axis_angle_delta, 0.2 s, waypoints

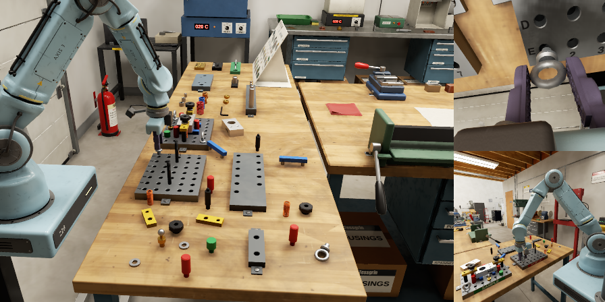R 359 310 59, 1 0 -100, 0 -100 0, 33. Base. Camera 617 -812 600, -4 89 -45, 100 5 2

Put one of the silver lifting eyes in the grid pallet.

position: 0.0 -0.1 0.0; rotation: 0.72 0.41 -0.57 4.4; gripper: 2.9
base: 0.0 0.0 0.0
